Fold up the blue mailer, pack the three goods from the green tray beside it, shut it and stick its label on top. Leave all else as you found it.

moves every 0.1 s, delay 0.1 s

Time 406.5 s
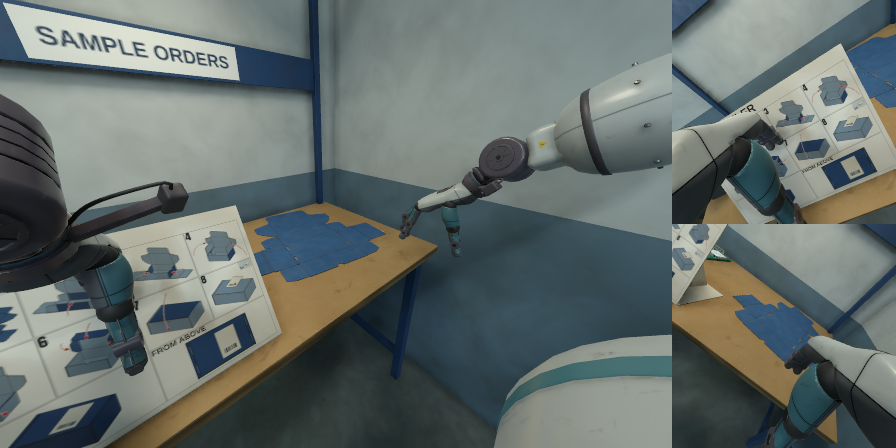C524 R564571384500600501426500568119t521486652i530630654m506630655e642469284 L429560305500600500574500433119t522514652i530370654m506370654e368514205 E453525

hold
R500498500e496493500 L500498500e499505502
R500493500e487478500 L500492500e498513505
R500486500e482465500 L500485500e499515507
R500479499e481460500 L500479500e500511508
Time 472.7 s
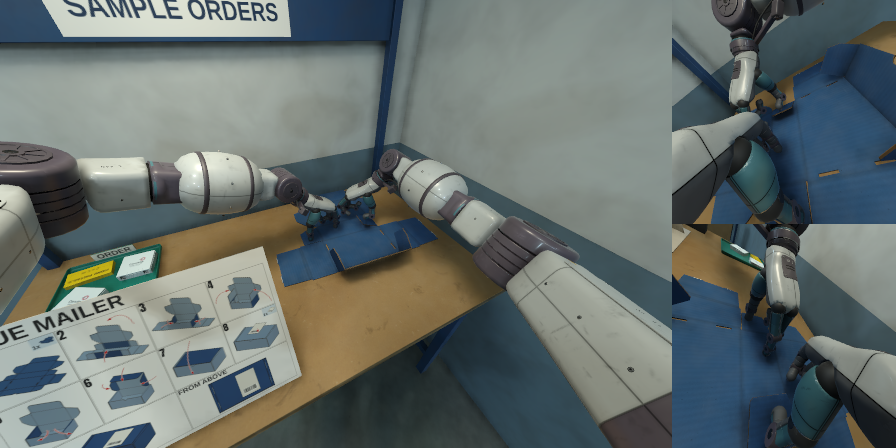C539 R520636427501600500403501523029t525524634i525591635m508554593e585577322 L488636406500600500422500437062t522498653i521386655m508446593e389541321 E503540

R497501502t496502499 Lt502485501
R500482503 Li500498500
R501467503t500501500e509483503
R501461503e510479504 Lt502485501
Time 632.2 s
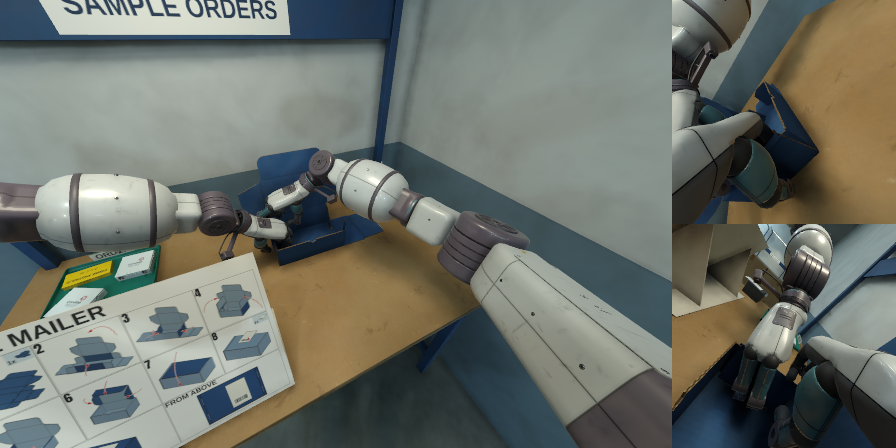C539 R453620396471595508409475466027t524525634i525591635m508554593e568575325 L449634382486594531409500459026t521464653i530417655m506420655e354533290 E503540

hold
hold
Lt500497500i500506500
Lt500495500i500507500
Li500508499
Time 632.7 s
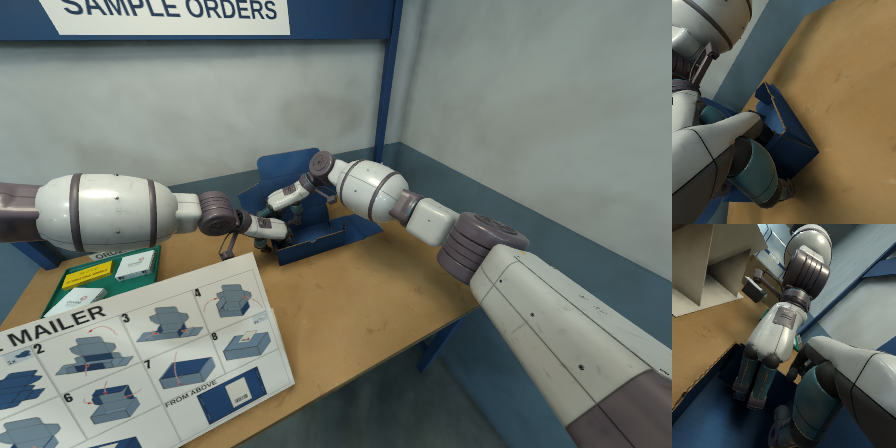C539 R453620396470595508410475466027t524525634i525591635m508554593e568575325 L449634382486594531409500459024t521463653i530418656m506420655e354533290 E503540

Lt500495500i500503499
Lt500496500
Lt500496500
Lt500496500
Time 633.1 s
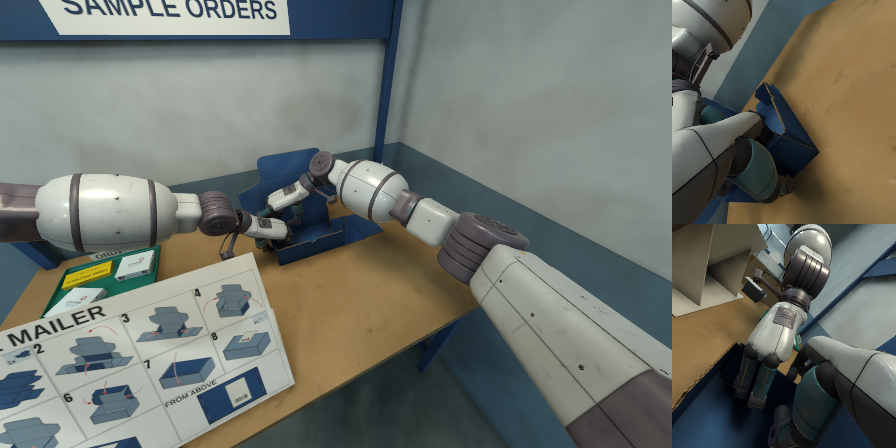C539 R453620396470595508410475466027t524525634i525591635m508554593e568575325 L449634382486594531409500459016t521457653i530421655m506420655e354533290 E503540

Lt500495498i500506498m500502499
Ri500501502 Lt502484494i500514496m500506498
Lt503473488i500521492m500510496
R500504500 Lt503474489i500517494
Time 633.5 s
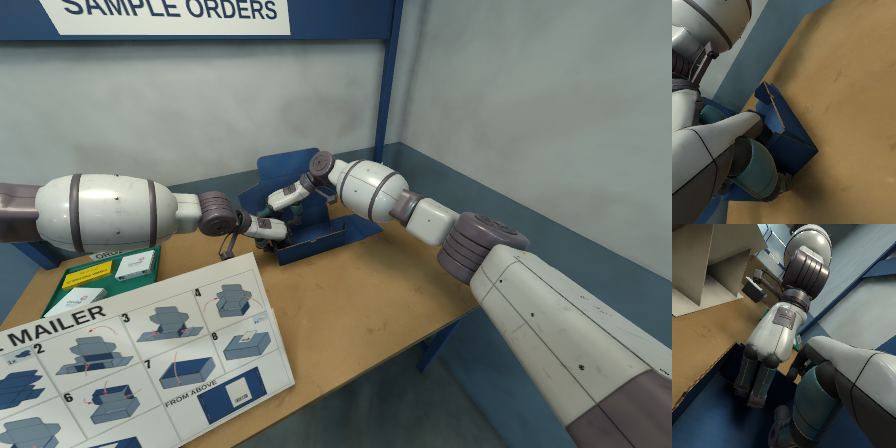C539 R454620396470595508410475466026t524525634i525590635m508554593e568575325 L448635381486594531409500458005t522452652i530428653m506426653e354533290 E503540

Lt503475489
Lt503474489i499515495
Li499516494m501505498
Lt503474489
Ri499502502
hold
Ri499503502
hold
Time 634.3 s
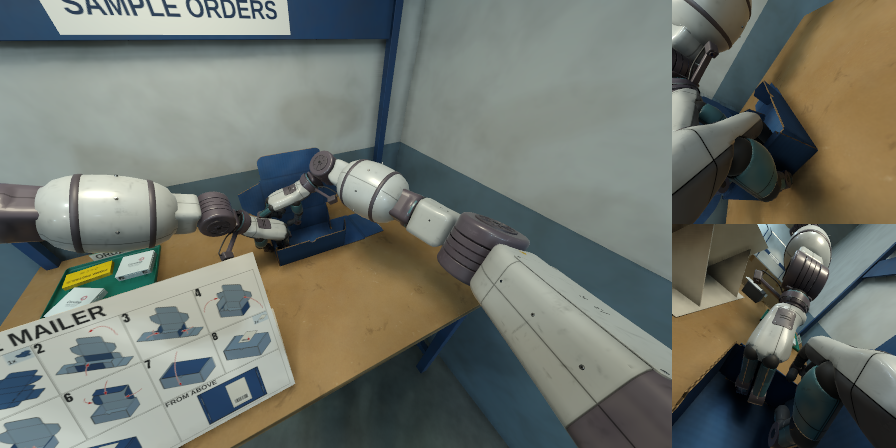C539 R454620396470595508410475466027t524525634i525591635m508554593e568575325 L448635381486594531409500458004t521452652i529428653m506427652e354533290 E503540

hold
R500509500
R500513500i499503501
R500516501i500502501e499502500
R500519501
R501522501
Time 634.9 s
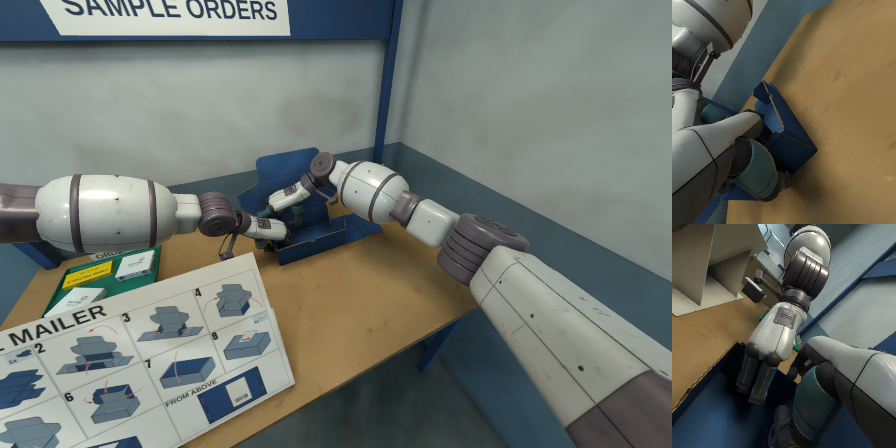C539 R454621397469595507410473466028t524525634i525593634m508554593e568575325 L448634382486594531409500458004t521452652i529428653m506427652e354533290 E503540

R501524500
R500524500
Ri500497505
hold
